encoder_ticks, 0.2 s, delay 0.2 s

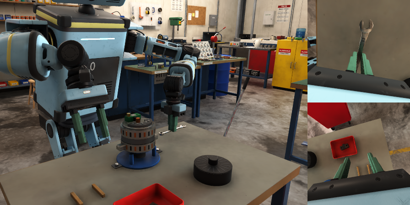R joints 101 59 -88 105 -115 75 59, 553 -330 231, 45 -7 -89, -15 -99 0, 51. L joints 87 48 -100 116 -112 74 159, 378 206 52, 1 -1 -100, 100 -6 1, 12. Torso joints 488. Base. Camera 1068 -671 485, -65 71 -27, 73 68 1
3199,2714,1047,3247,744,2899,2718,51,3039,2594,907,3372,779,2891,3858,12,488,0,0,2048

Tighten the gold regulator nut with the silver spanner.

3198,2714,1047,3247,744,2898,2718,51,3124,2461,933,3454,859,2984,3646,0,488,0,0,2048
